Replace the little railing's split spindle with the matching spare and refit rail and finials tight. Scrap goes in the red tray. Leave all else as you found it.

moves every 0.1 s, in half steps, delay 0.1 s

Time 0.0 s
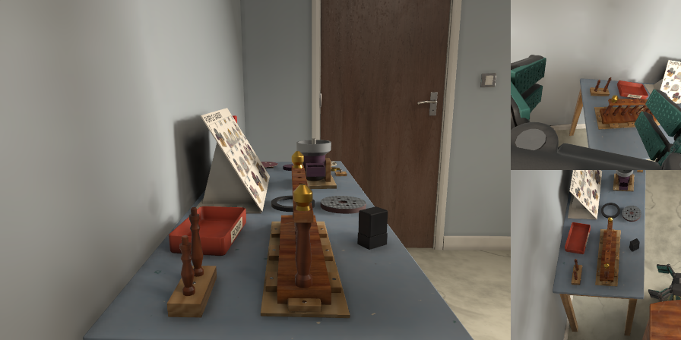C512 R561470326412534534537502593112e616425423

hold
R496506506496502496500
R485514517490506490500
R470524533487510481500e481506529
R460536546481512475500e484502541
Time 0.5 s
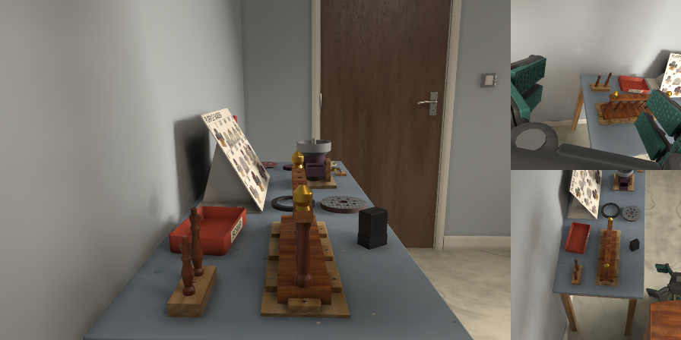C512 R557473329417542535541504591112e613426427

R455542554479512473500e467512555
R449546560477514471500e447528564
R443552561477514469500
R445550559479514471500
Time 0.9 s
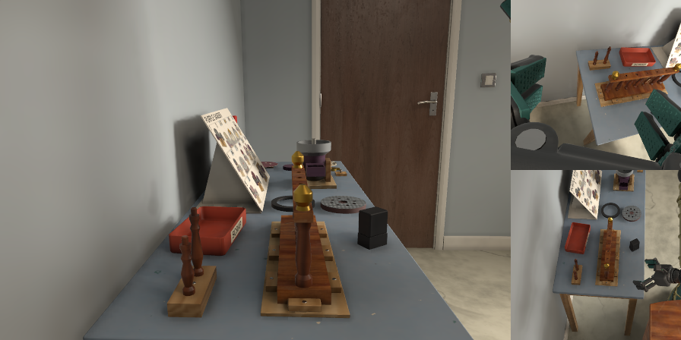C512 R548481340429562535550509586112e607429436

R449548560479514471500
R447548560477514471500
R445548559477514473500
R447548560479514473500
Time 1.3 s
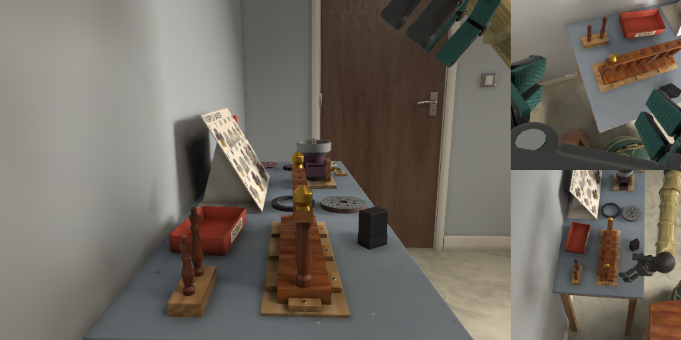C512 R536492353449581529561510579112e594439451

R449548560479514471500
R447548560479514471500e453564568
R445548559479514473500
R447550560479514473500
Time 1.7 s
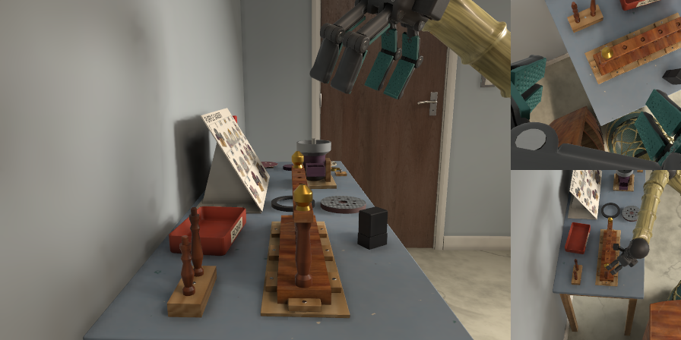C512 R523505368473595518572507569112e581455470

R451544556479514473500
R453542552479514473500
R462534542481512475500
R475524529485508479500
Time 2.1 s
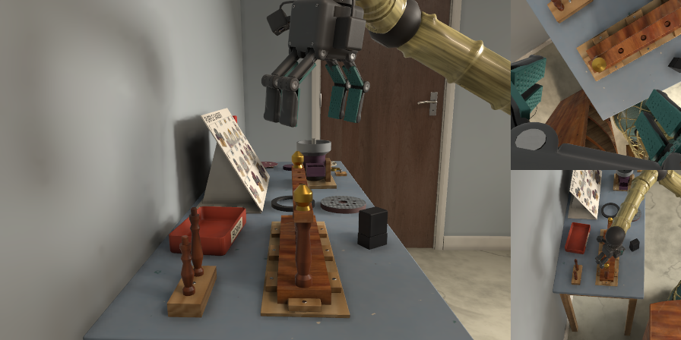C512 R513514380494600505580502560112e575468481

R487512515491506488500
R496504504
hold
R500498498500500500500
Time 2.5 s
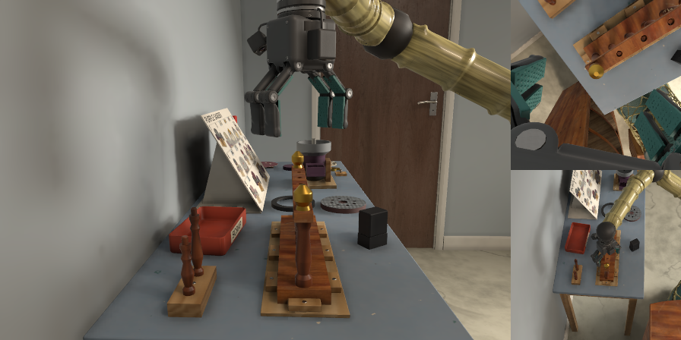C512 R511515382500600500581500558112e574471483

R500500500500500500460
R500510500500500500460
R502522498500500500460
R502540498500500500460
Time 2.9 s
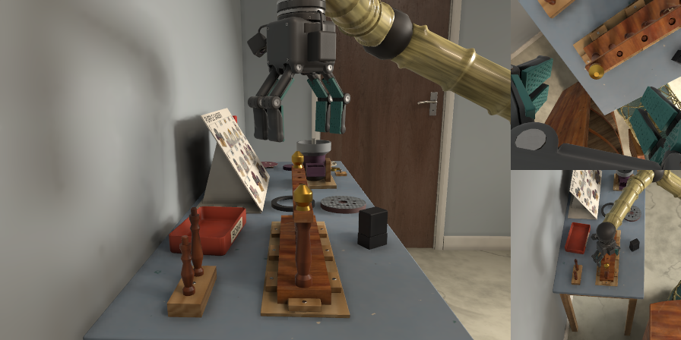C512 R511518382500600500581500558078e573472483

R502554500500500500469e489526514
R502556500e489528514
R502548500e492522510
R504542498
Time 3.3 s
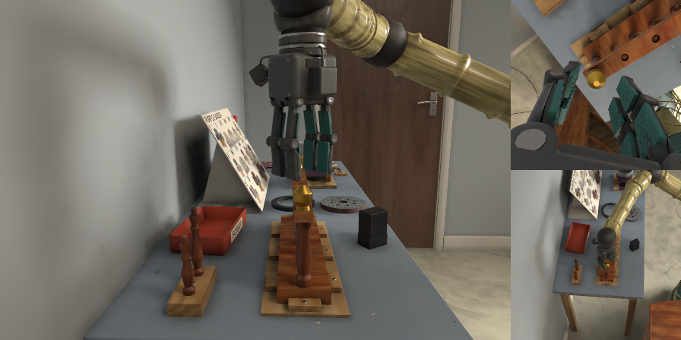C512 R512529382500600500581500558048e571477485

R502536498
R500532500
R500526500
R500518500
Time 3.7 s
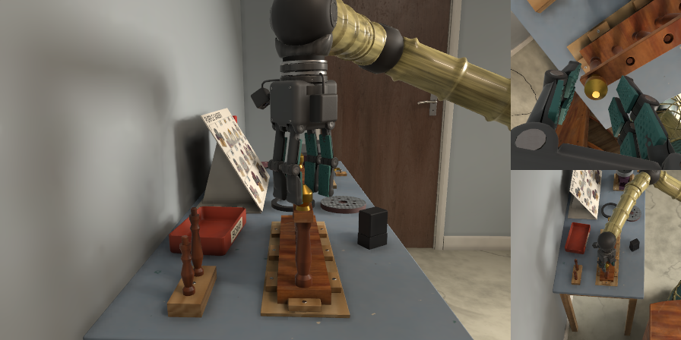C512 R512536382500600500581500558048e570479486

R500510500
hold
hold
R502498498500500500469
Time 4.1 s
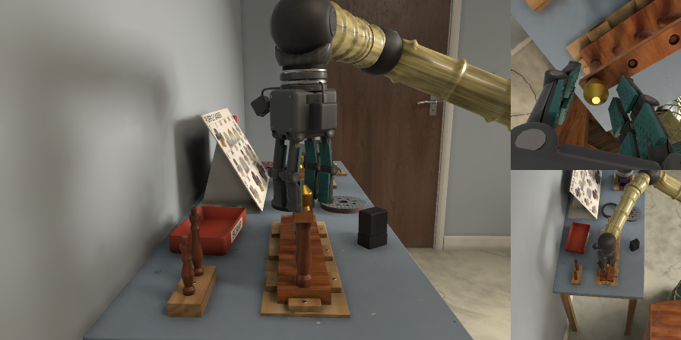C512 R512538382500600500581500558048e570480486

hold
R500500500
R500500500
hold
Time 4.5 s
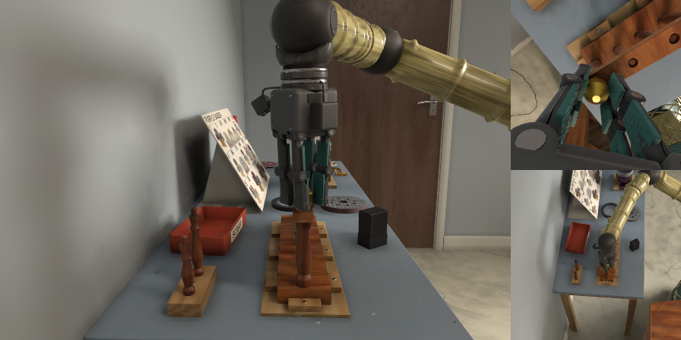C512 R512538381500600500581500558025e570480486

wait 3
R500500500500486500500
R500500500500470500500
R500500500500452500500
R500500500500436500490e490526506
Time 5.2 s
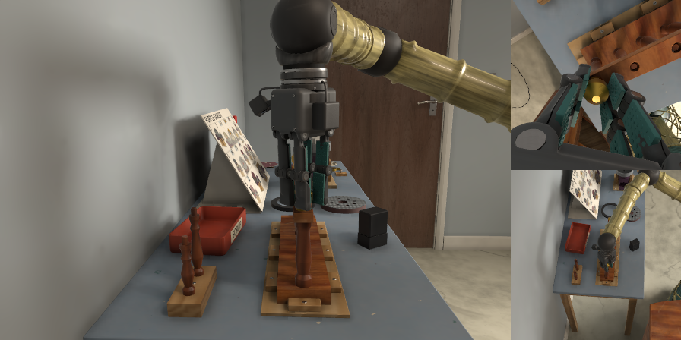C512 R512538382500600500567500574024e569482487

R500500500500418500500
R502500500500406500500
R502500500500400500500
R500500500502398500500e488534503
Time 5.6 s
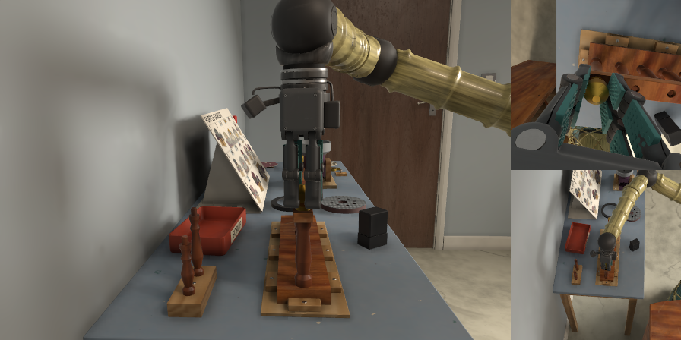C512 R512538382500600500515500599024e568486488

R500500500502396500500
R500500498502398498500
R500500498502398498500
R500500498500396500500e490528500
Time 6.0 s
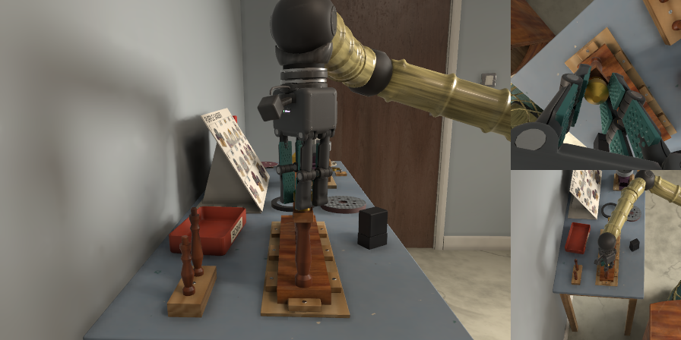C512 R512538382500600500441500581024e565493488

R500500498500398500500
R500500498500398500500
R500500498500398500500e492526500
R500500498500398500500
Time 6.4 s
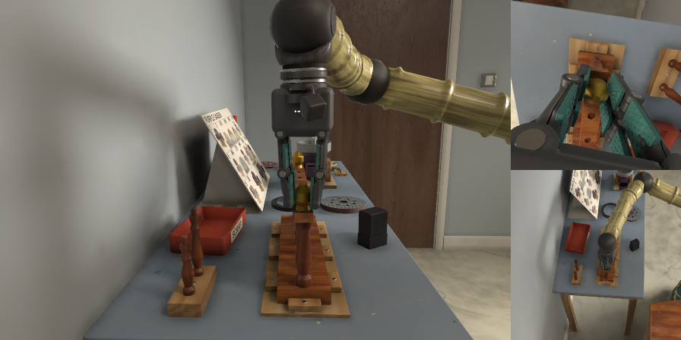C512 R512538382500600500401500516024e563498488

R500500498500398500500
R500500498500398500500e492524498
R502500496502398500500
R502500496502396500500
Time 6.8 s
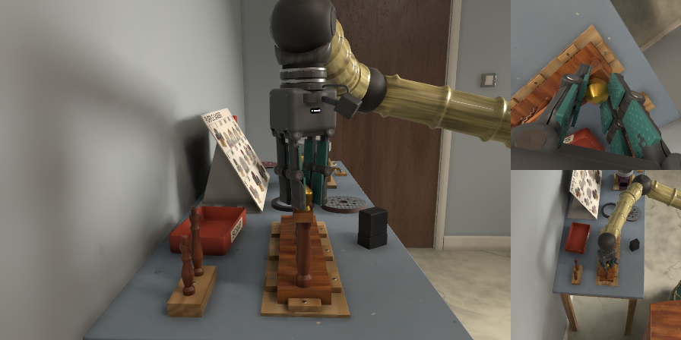C512 R511538382500600500418500442024e562503488

R502500496500396498500e492524496
R500500498500398498500
R500500498502398498500
R502500498502398500500
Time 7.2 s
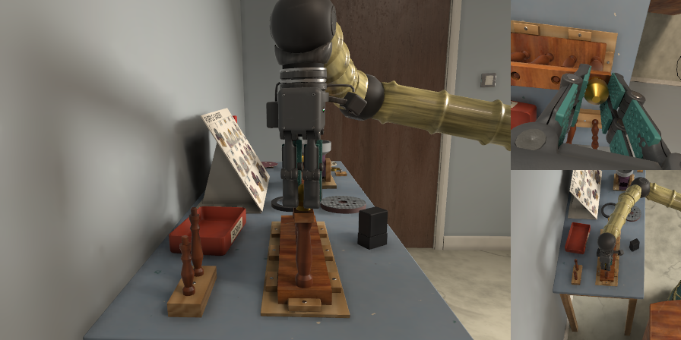C512 R511538382500600500482500402024e561507488

R500500498502398500500e494516494
R500498498502398500500
R502498498502396500500e494518494
R502498498502404500511
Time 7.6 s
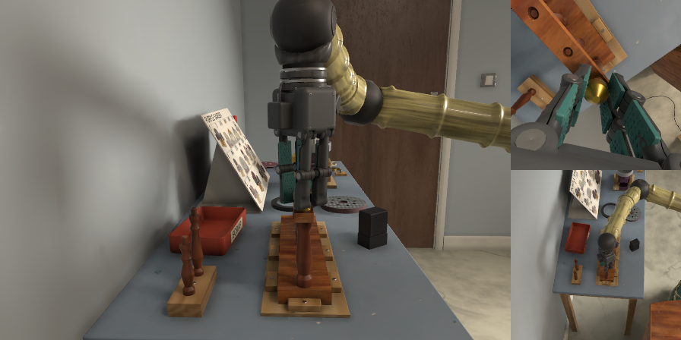C512 R511538382500600500564500423024e559512487

R502500498502442500500e500498498
R502500498502488500500e506474502
R500500500500540500500e510460504
R500498500500582500500
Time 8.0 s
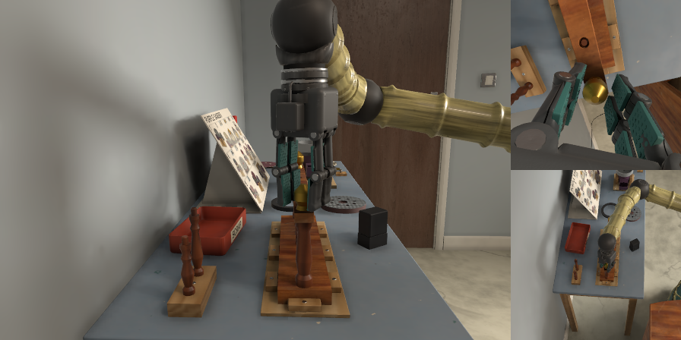C512 R512537382500600500578500438035e560510487

R500500500500598500500
R498498500498600500500
R500498500498600500500
R502498502500604500500e504484500
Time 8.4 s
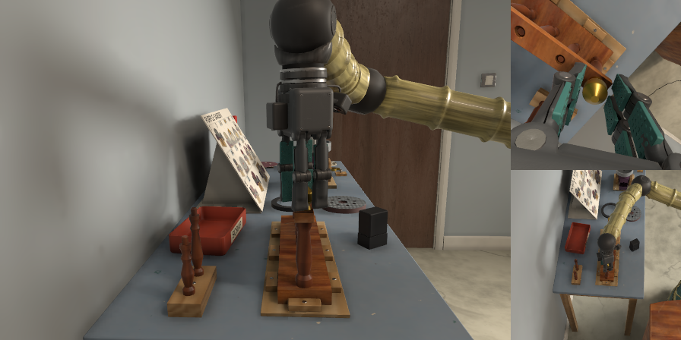C512 R511537382500600500517500401035e562504488

R500500500500604500500
R500500500500604502500
R500498500500606502500
R500500500500604500500
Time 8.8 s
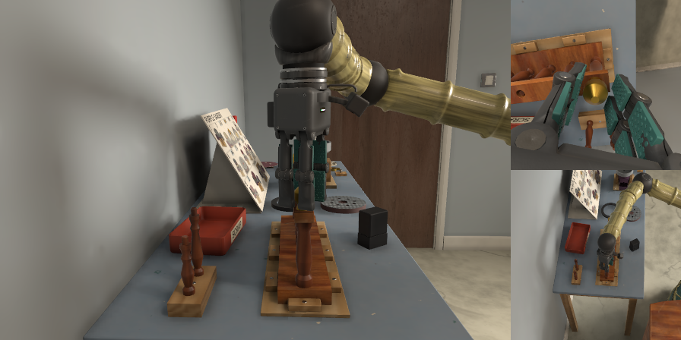C512 R512537382500600501442500419035e563499488

R500500500498604500500e506482500
R500500500498604500500
R500500502500606500500
R500498500500606500500
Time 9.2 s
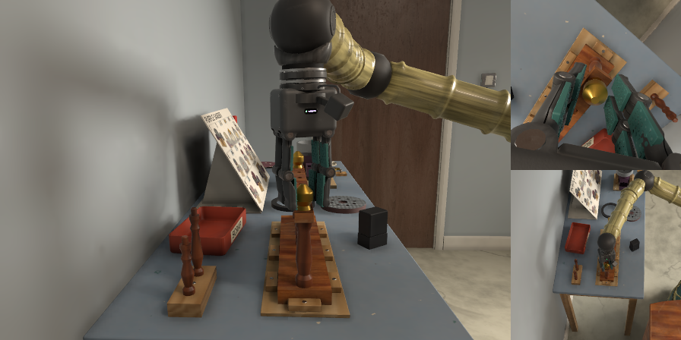C512 R511538382500600500401500484035e565494488

R500498500500604502500
R502498500500602502500e510476500
R502500500498604500500
R500500500498606500500
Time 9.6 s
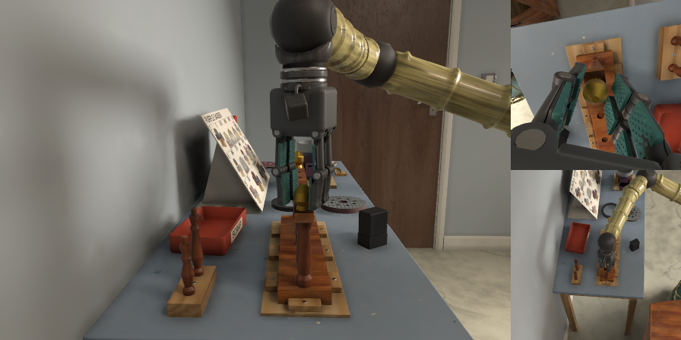C512 R512538382500600500426500567035e567487488

R500498500500606500500
R500498500500604500500
R500500500500602502500e512470495
R500500500500604502500
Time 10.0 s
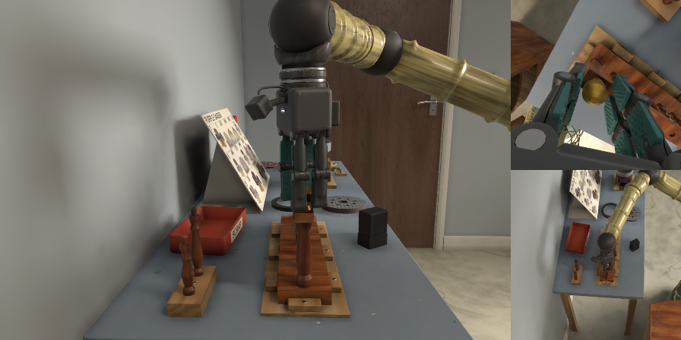C512 R511537382500600500487500599035e570481487

R502500500500606500500
R500498500500604500500
R500498500500602500500
R500498500500606502500e519464489
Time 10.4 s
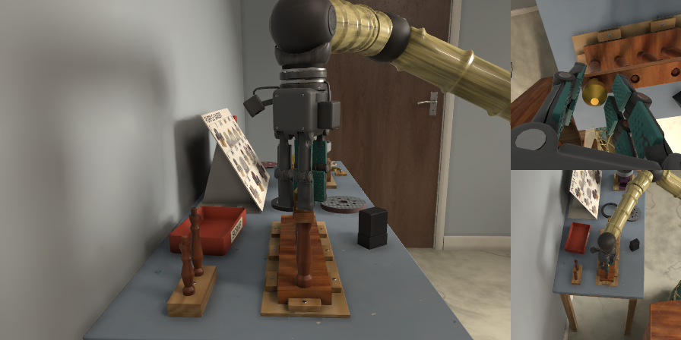C512 R512538382500600500569500573035e574471484

R500498500500608502483
R500500500498580500500
R500500500498538500500
R500500500500510500500
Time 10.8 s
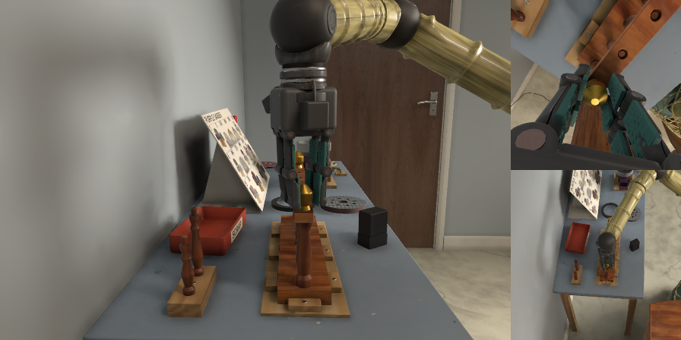C512 R512537382500600500597500525025e577466482

hold
R500500500500498500492
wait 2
R500500500500472500500
R500500500502426500500
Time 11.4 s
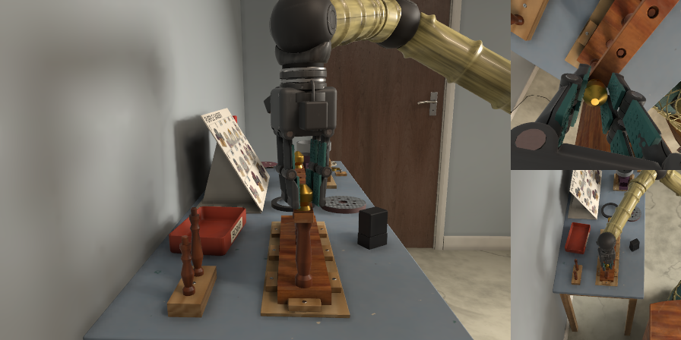C512 R512537382500600500597500526025e577466482

R500500500502400500500
R500500498500394500500
R502500500500394498500e479544517
R502500500500396498500
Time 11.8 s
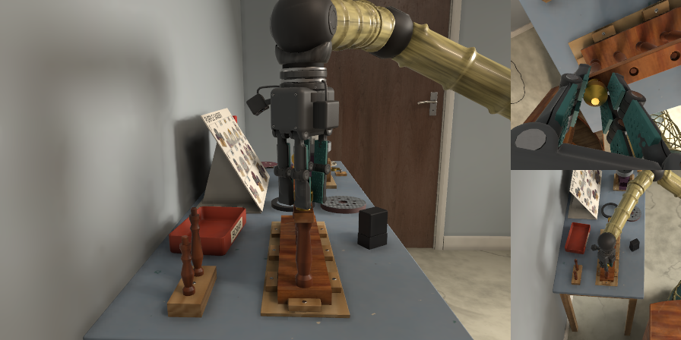C512 R511537382500600500562500578025e574472484

R502500500500396498500
R502500500500396500500
R502500500500396500500e486538509
R502500500500394498500
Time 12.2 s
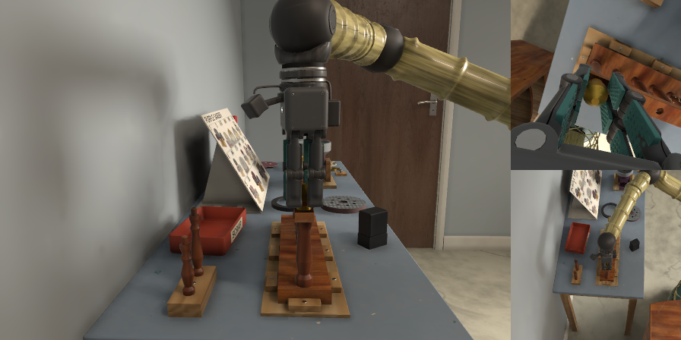C512 R511537382500600500478500598025e569482487

R502500500500394498500
R502500500500396500500
R502500500500396500500e488534505
R500500500502396500500
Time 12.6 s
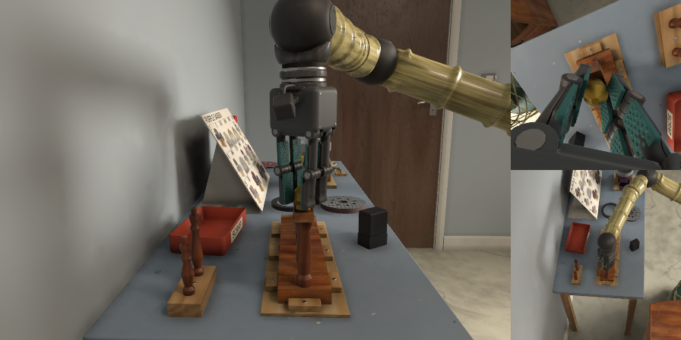C512 R512537382500600500420500560025e567487488

R500500500502394500500
R502500500500394500500
R500500500500396500500e490530502
R500500500500396500500
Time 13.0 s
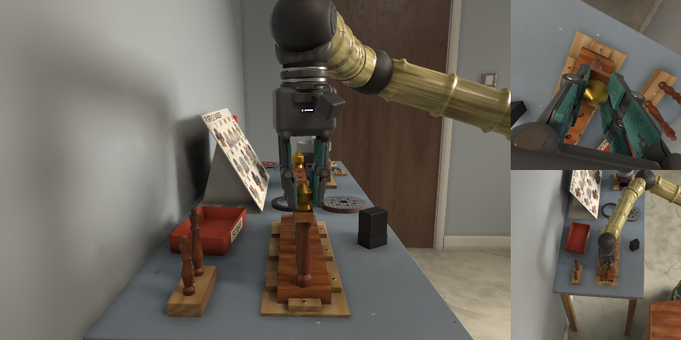C512 R512537382500600500403500475025e564495488

R500500500502396500500
R500500500502396500500
R500498500502394500500e490528498
R500498500502396498500
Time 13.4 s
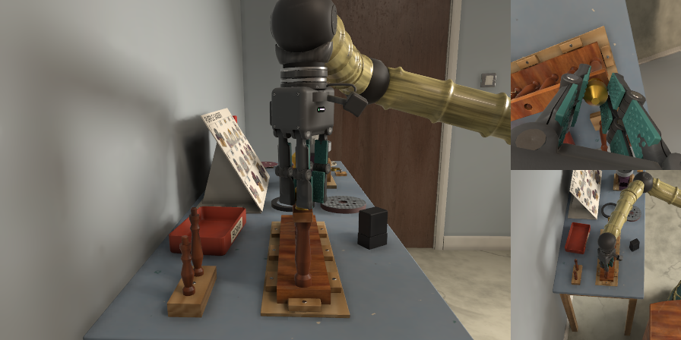C512 R512537382500600500441500419025e563498488

R500498498500398498500
R500500498500400500500
R500498498500400500500
R500498498500400500500e494520498
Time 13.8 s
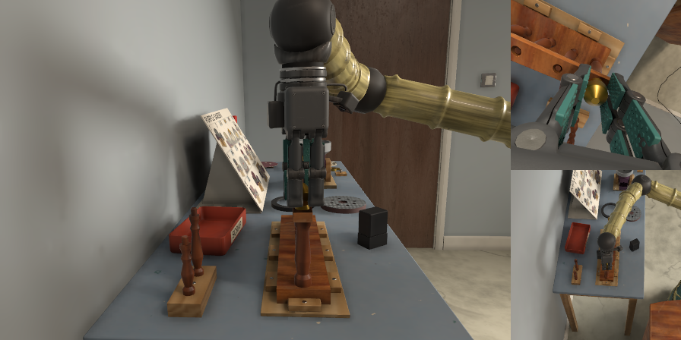C512 R512537382500600500515500401025e562504488

R500498496500400500500
R500498496502410500511
R500498496500448500500
R502500498500494500500
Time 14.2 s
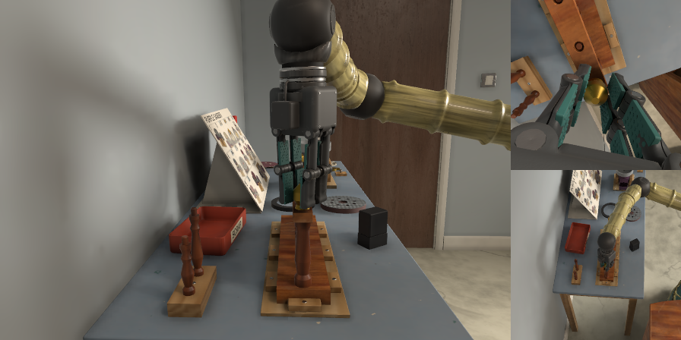C512 R511537382500600500577500437028e561507488

R502502500500546500500e502498502
R500500500500586500500
R500498500500600500500
R500498500500602500500e504482500
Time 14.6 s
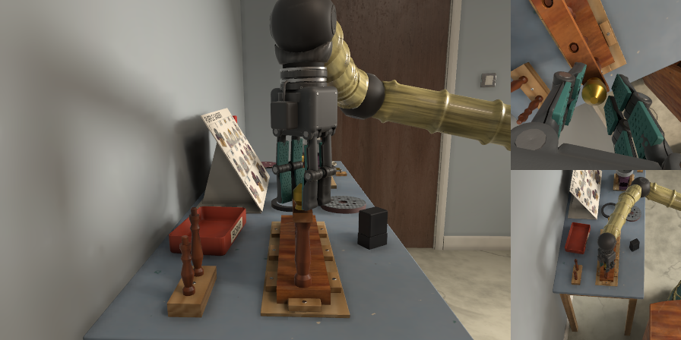C512 R512537382500600500558500418036e561506488

R500500500500602500500
R500500500500604502500
R502498500500604502500e506482502
R502498500498602500500
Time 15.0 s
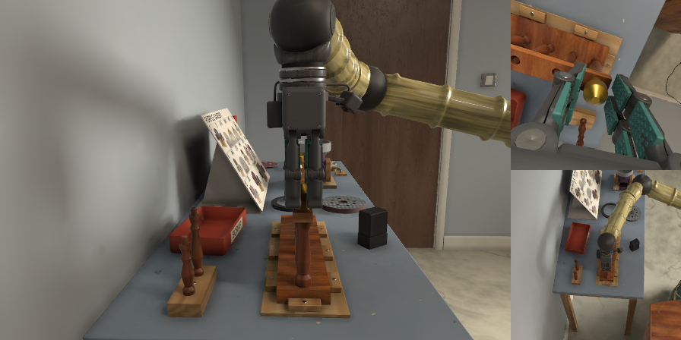C512 R511537382500600500483500401036e562501488

R500500500498602500500
R500500500500604500500
R500500498500604500500
R500500500500602500500e508478500
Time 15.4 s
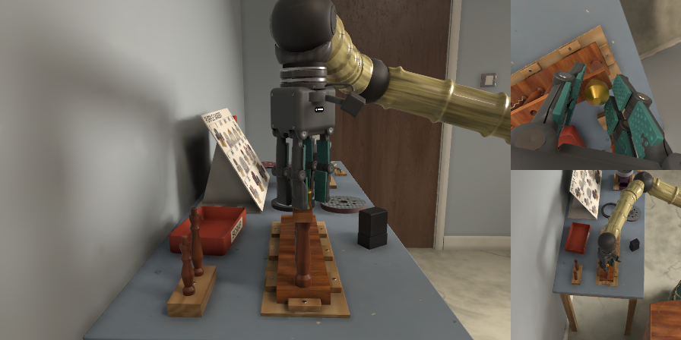C512 R512537382500600500419500442036e564497488

R500500500500602500500
R500498500498602500500
R500498500500602502500
R500498500500602502500e508476498
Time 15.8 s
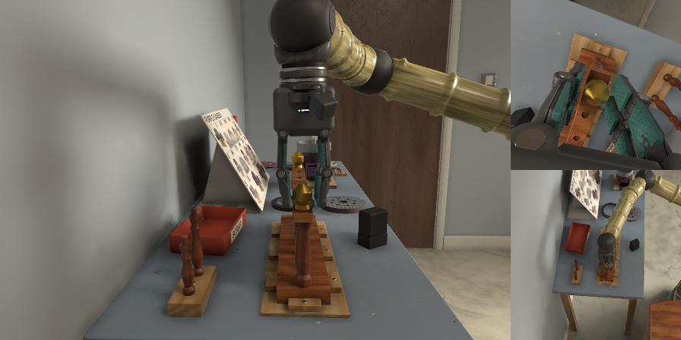C512 R512537382500600500403500526036e566489488

R500498500500602500500
R500500500498602500500
R500500500500604500500
R502498500500602500500
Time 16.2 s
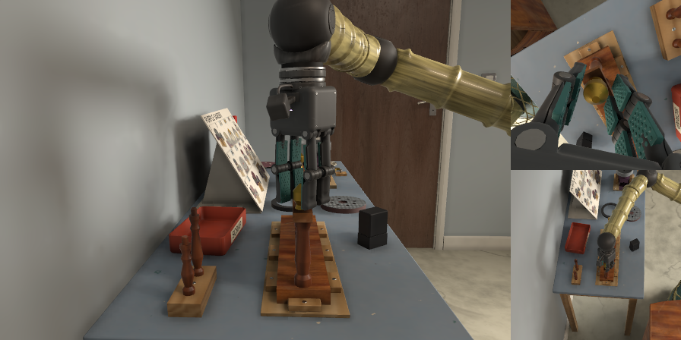C512 R511537382500600500441500581036e568485488

R500498498500602502500
R500500500500602502500e514470495
R502500500500602500500
R500500500500602500500
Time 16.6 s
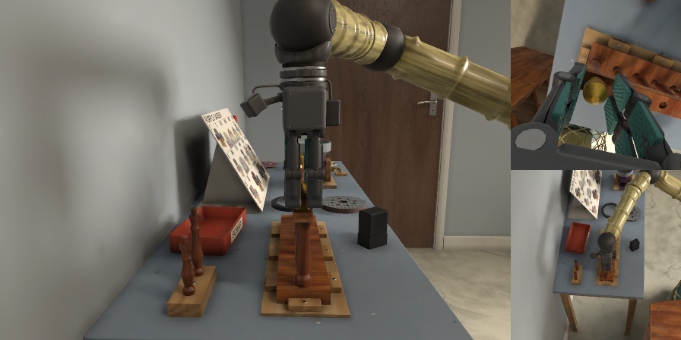C512 R512537382500600500525500597036e572476485

R500498500500602500500
R500498500500592502483
R500498500500556502500e508484496
R500498500500520500500
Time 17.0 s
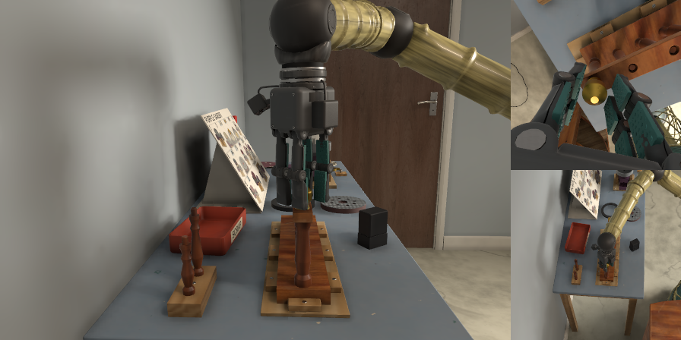C512 R512537382500600500578500562035e575469483

hold
R500500500
R500500500500500500493
R500500500500500500504
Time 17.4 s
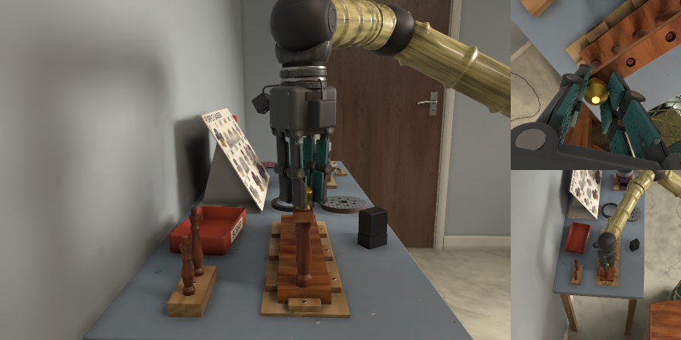C512 R512537382500600500584500555024e575469483

hold
hold
R500500500500454500500
R500500500500410500500
R500500500500398498500
